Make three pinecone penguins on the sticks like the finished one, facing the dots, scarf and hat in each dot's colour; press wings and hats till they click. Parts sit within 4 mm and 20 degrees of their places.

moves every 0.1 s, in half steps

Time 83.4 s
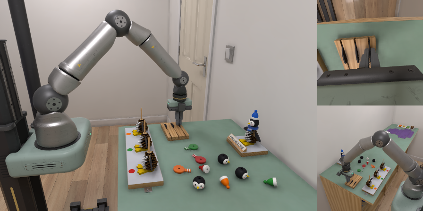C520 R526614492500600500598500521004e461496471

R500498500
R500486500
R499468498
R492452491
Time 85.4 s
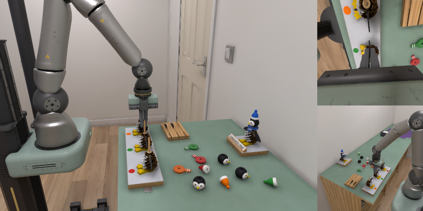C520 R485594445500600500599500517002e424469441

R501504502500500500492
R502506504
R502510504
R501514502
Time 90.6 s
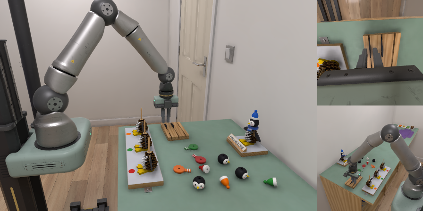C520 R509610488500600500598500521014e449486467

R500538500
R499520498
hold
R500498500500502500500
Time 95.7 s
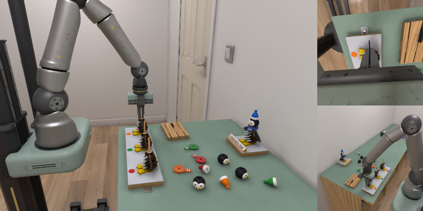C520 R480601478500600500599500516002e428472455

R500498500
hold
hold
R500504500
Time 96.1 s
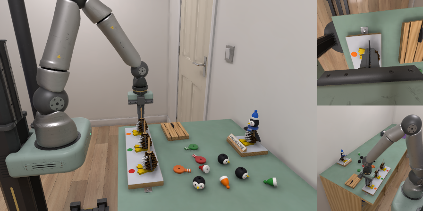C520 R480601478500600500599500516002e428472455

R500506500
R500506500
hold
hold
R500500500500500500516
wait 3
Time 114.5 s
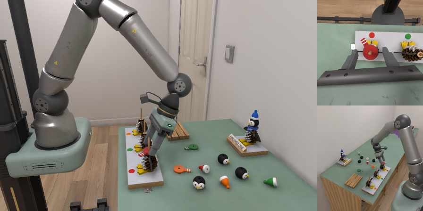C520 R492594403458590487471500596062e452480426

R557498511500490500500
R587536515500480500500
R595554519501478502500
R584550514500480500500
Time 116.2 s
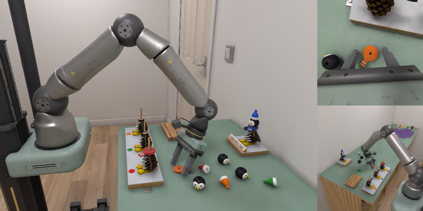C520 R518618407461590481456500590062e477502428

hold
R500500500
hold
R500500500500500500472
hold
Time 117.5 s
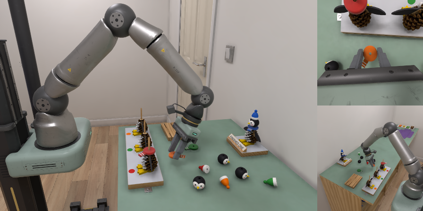C520 R512606416458590489474500597036e469493430

R466454558501564502500
R468458557501566502500
R468458557500566500500
R468458557500566500500
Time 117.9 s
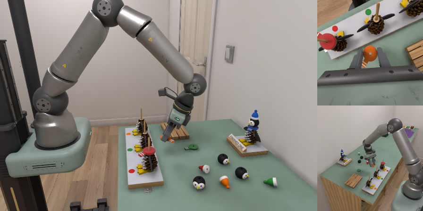C520 R505596429458590510524500597036e460485432

R470460556503566501500
R471460554503566501500
R471458554500566500500
R471458556500564500500
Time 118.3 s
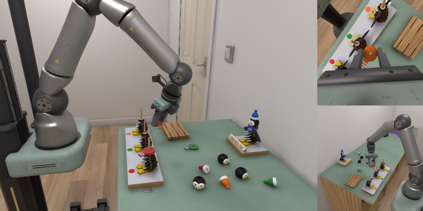C520 R498587441469590530569500573036e447477433

R473458555500564500500
R473460555501566502500
R471464556501566502500
R471470556500564500500
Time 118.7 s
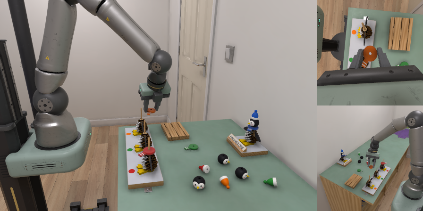C520 R492578454487590542595500530036e428470434

R468478557500562500500
R464496563500554500500
R462512564500540500500
R470520547502522499500
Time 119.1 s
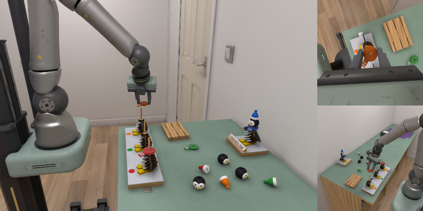C520 R484577467504590543599500490036e412467434

R482520525
R494518511
R499512503
R500506500
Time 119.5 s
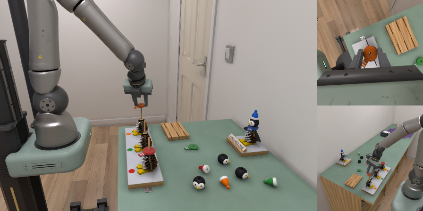C520 R482580471506590544599500487036e412467435

hold
hold
R499504498
R499508498498498501500
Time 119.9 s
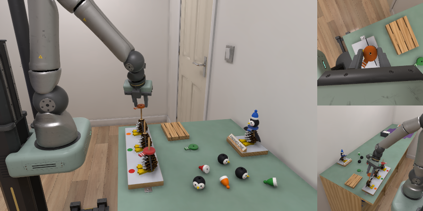C520 R481581471506590544599500487036e412467435

R500512500
R500512500
hold
R500502500
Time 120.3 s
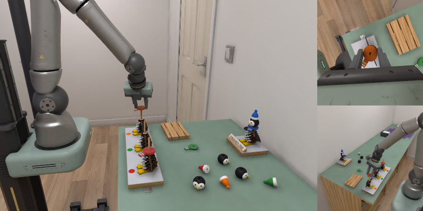C520 R482583471506590543599500488036e414467435

hold
hold
R500518500
R500534500
R500540500
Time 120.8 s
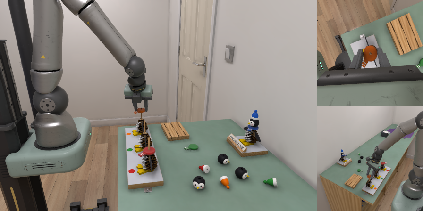C520 R482587471505590543599500488036e418467436

R500538500
R500532500
R499524498
R499516498
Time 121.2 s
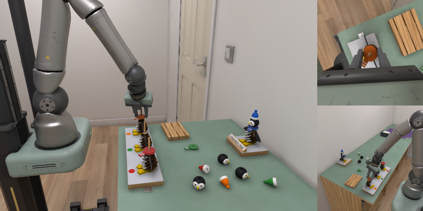C520 R481594471505590543599500488036e425469437

R500512500
hold
hold
hold
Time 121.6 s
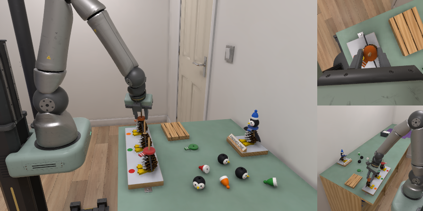C520 R481596471505590543599500488036e426469438

R500498500500500500522
hold
R500500500
hold
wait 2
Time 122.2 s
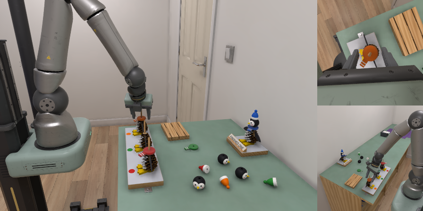C520 R481596471505590543599500488058e426469438

R504478483500500500504
R511460460500504500500
R533468434500516500500
R560490416501528502500
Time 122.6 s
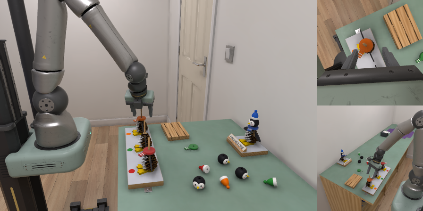C520 R485590462508590543598500482062e422468435

R583504413501538502500
R594512423500542500500
R606518453499542498500
R616522481499542498500
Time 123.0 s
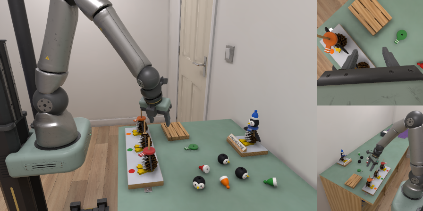C520 R506592446520590539589500454062e434472434

R617526505499530498500
R613530515500518500500
R603538513500510500500
R588542504
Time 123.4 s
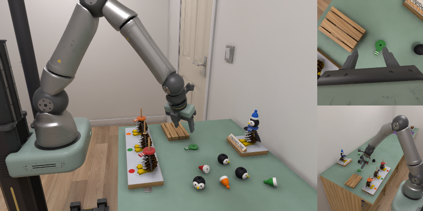C520 R530599447526590535580501440062e453481437

R559536497
R533524495
R513512499
hold
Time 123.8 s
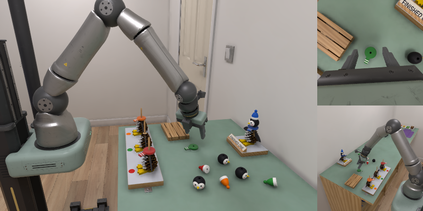C520 R539604446526590535580501439062e462487437

hold
hold
R498524501
R498548501
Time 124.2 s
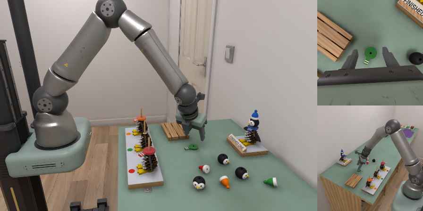C520 R539608447526590535580500439062e463487436

R498554501
R498544501
R498534501
R499524498
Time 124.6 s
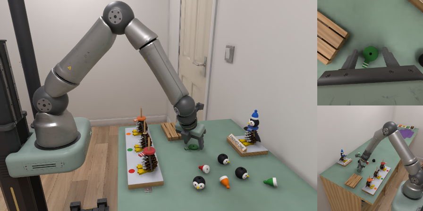C520 R538617447526590535580500440062e468492434

R500510500
hold
hold
R500500500500500500472
hold
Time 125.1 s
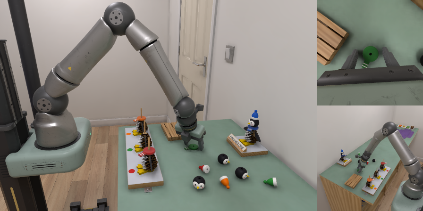C520 R538618447526590535580500440053e469493434

hold
hold
R497486499
R488460497
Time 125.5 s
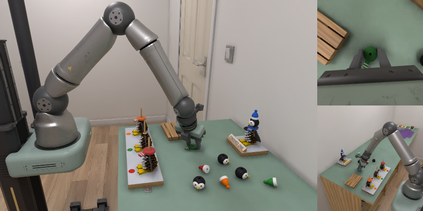C520 R538617447526590535580500440036e468492434

R469436494500492500500
R445422493500480500500
R428414489500472500500
R419414489500468500500
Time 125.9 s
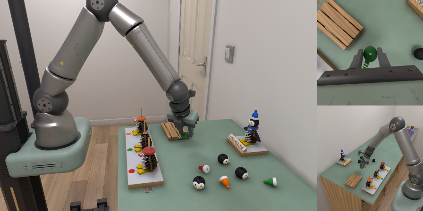C520 R527600445522590538587500450036e454481434

R418418487500468500500
R418418485501468502500
R415422484501474502500
R411430484501486502500
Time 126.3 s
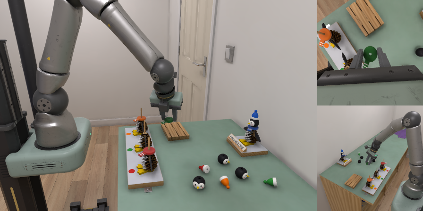C520 R509582442513590542596500471036e433471432

R408452483
R410484482499498503500
R427510487
R456520493
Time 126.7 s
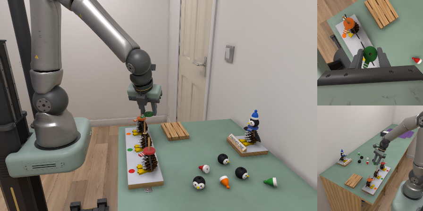C520 R490577438512590542596500473036e415467431

R481518495
R495514498500500500500
R498510501
hold
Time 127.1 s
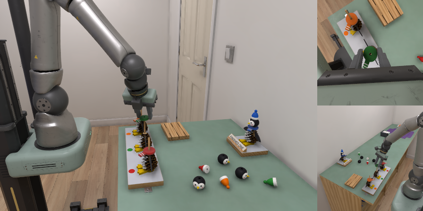C520 R487580438512590542596500473036e416467431

hold
hold
R500504500
R500510500
R500512500
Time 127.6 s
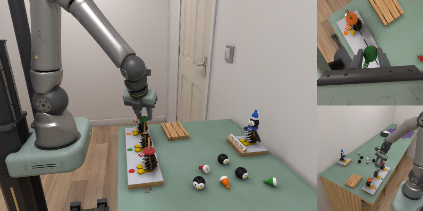C520 R487581438512590542596500473036e417467431

R500512500
hold
hold
R500500500
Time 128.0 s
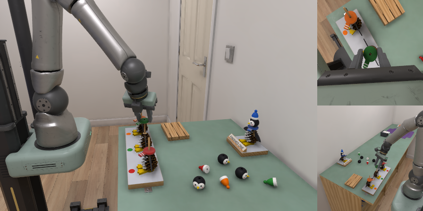C520 R487583438512590542596500473036e418467431

hold
R500502500
R500516500
R500532500
R500540500
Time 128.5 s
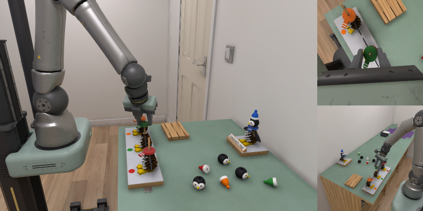C520 R487588438512590542596500473036e421468431

R500540500
R500532500
R500524500
R500516500
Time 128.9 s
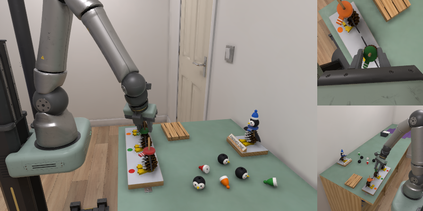C520 R487594438512590542596500473036e428470430

R500512500
hold
hold
hold
R500500500500500500522
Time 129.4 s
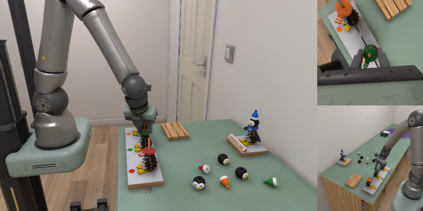C520 R487596438512590542596500473036e429470430

hold
hold
hold
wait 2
R498472486
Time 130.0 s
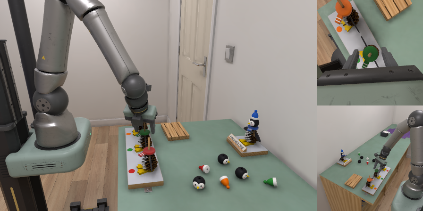C520 R487596438512590542596500473058e429470430

R503448466500498500503
R530456442500496500500
R560476422500494500500
R577498415500492500500
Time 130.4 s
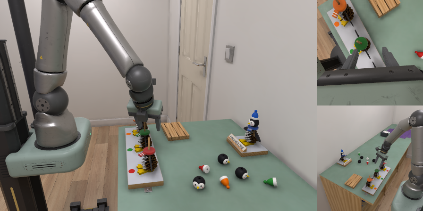C520 R494587426510590543597500476061e430470428

R582514417500490500500
R588524420500490500500
R588526421500490500500
R585528423499490498500
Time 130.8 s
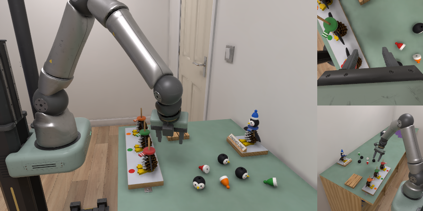C520 R513591407506590544599501484061e451480421

R583534424499490498500
R576540429499492498500
R568542439499494498500
R546534459
